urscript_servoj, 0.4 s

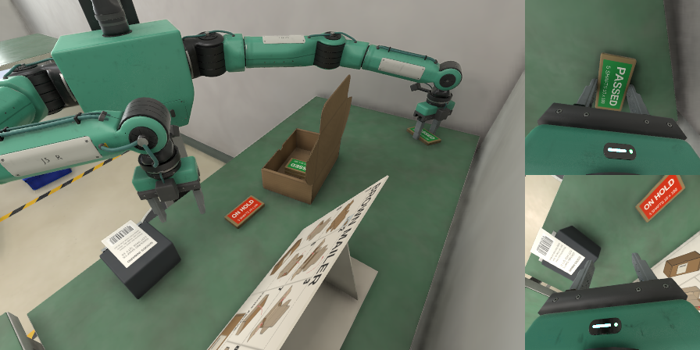R joints 95 17 -87 94 94 -93 90, 564 9 928, 0 0 -100, 22 97 0, 72. L joints 80 72 -91 35 97 -81 -47, 491 867 793, 0 0 -100, 15 99 0, 55. Torso joints 522. Base. Camera 981 32 1339, -70 28 -66, 43 90 -7
servoj([1.6500, 0.3000, -1.5251, 1.6403, 1.6480, -1.6290, 1.5688]) # right
rq_move(89) # right
servoj([1.4015, 1.2586, -1.5934, 0.6067, 1.6922, -1.4209, -0.8146]) # left
rq_move(128) # left
set_torso([0.522])
set_base([0.000, 0.000, 0.0000])

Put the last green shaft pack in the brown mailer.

servoj([1.6502, 0.3016, -1.5248, 1.6426, 1.6479, -1.6287, 1.5696]) # right
servoj([1.4219, 1.2746, -1.5899, 0.6354, 1.6747, -1.4386, -0.8002]) # left
rq_move(140) # left
set_base([0.000, 0.000, 0.0002])
